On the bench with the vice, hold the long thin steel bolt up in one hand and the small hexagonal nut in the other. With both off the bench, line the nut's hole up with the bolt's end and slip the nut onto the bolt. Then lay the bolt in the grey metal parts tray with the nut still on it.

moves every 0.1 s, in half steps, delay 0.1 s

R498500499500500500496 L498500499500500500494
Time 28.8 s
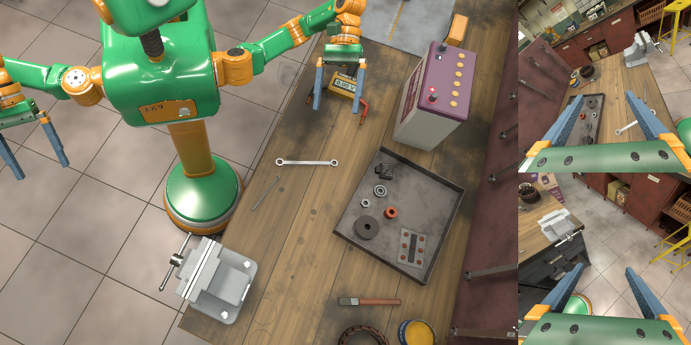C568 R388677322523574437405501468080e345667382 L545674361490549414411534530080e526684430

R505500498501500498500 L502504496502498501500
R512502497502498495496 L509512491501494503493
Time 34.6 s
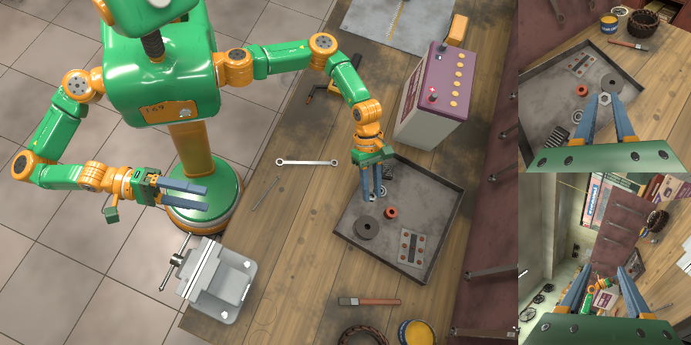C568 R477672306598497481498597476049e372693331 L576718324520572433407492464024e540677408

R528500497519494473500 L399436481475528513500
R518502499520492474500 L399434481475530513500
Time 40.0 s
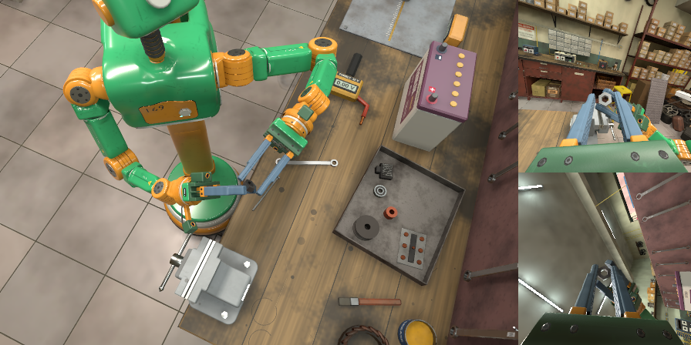C568 R497666310582445484557575535024e410720347 L497664311443507418421469553036e541677406

R490506498499498502500 L506498511501500498500
R489510495496498505500 L510504516502500495500e496512505
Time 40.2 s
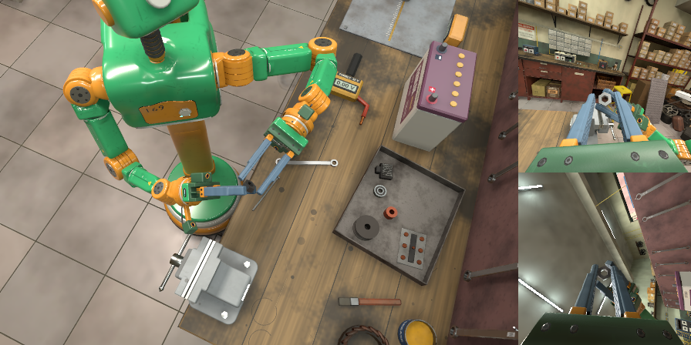C568 R497666310582445485557575535024e410721347 L497664311443507418421469553036e541678407

R489512495491496509500 L513518524507502490497
R489512495490494513500 L516540532511504485500
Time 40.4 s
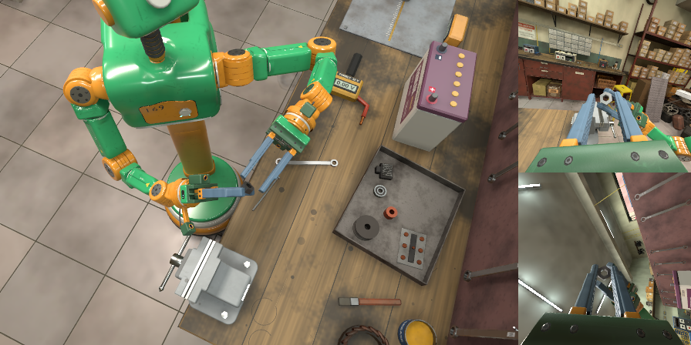C568 R496667309583446486555576534024e409720346 L498664313443508418421469553036e541679408

R492510499485492518500 L519562540516506479497
R495508502481490522500 L521582545519506473500
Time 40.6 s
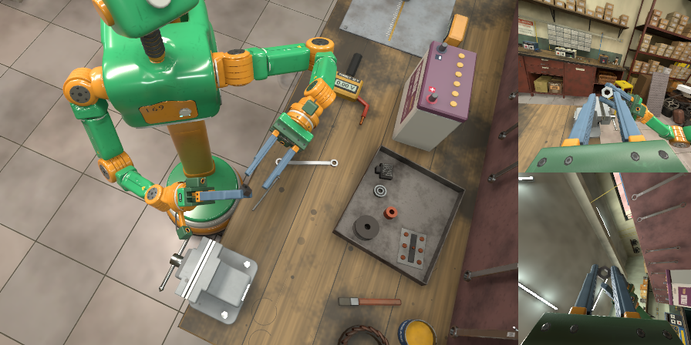C568 R495669309586450490551580533024e406719344 L500668316442514419420471553033e540681410

R498508504478490525500 L522594547520506470500
R498508504478490525500 L522600547523508469500
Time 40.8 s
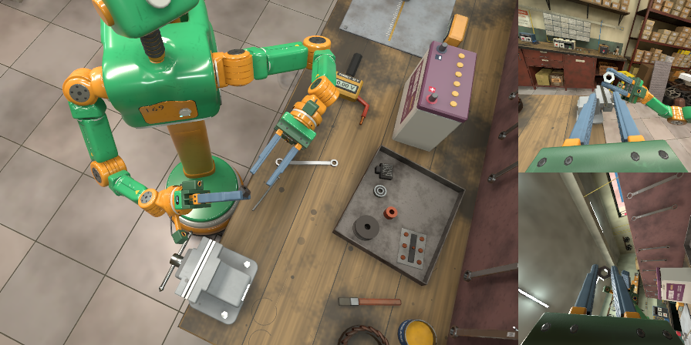C568 R495670309590456496543586529024e403716339 L503676320442524422419475553032e538683413

R497508503480490526500 L524600548523508469497e486512520
R497508503479488528500 L525600551523508469500
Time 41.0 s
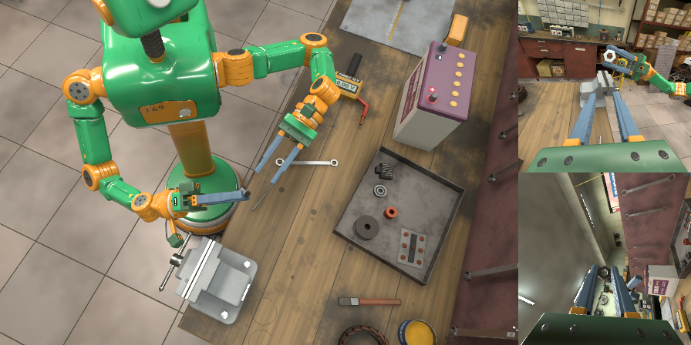C568 R495671309594465503534591523024e401712335 L505687325444535425417480553032e536684417

R495508502477488527500 L525600551524508467500
R494508504478490525500 L525600551524508467500
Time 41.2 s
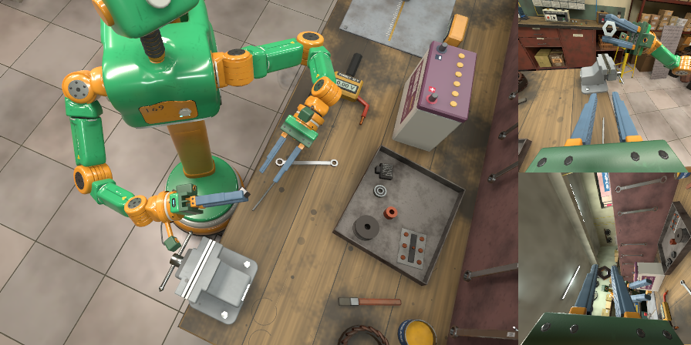C568 R495672309596475509523596517024e398707331 L508697330446546430417485554029e534686419

R494510504480490526500 L525596551523506469500e487500518
R495510502480490526500 L523594550522506470500e488500517
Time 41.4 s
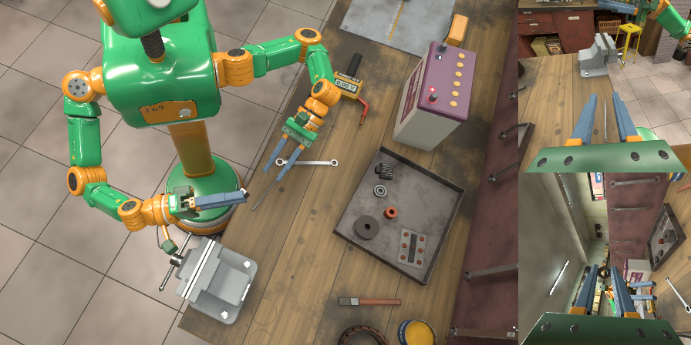C568 R494673309598485515514599510024e397702327 L511707335450557435417490555029e533685422

R495508502478490525500 L520590542519506473497e491498511
R495508502478488525500 L515582531516506479500
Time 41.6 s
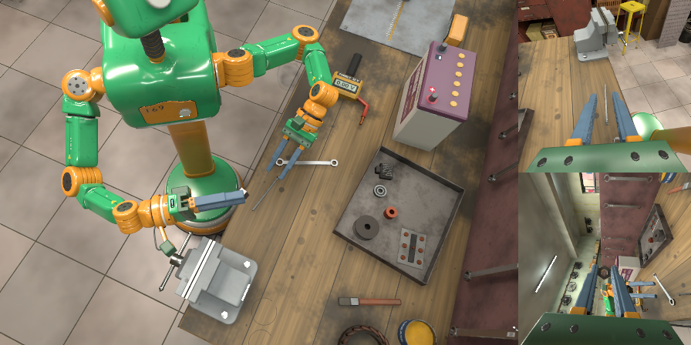C568 R494674309598496519504600502024e397697325 L513717340455567441418495556029e531686424

R493510501480490524500 L509570519512504483500
R493508501484492521500 L502556510507502490500
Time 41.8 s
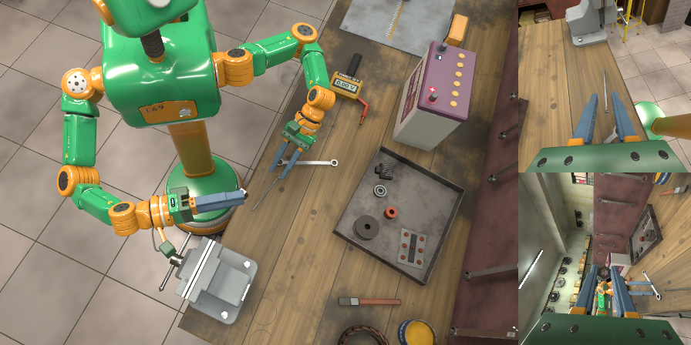C568 R494675309597507523495600494024e398692323 L515726343459573445419498558026e530685425

R493506501486494516500 L497540503
R495504502491494511500 L496524500
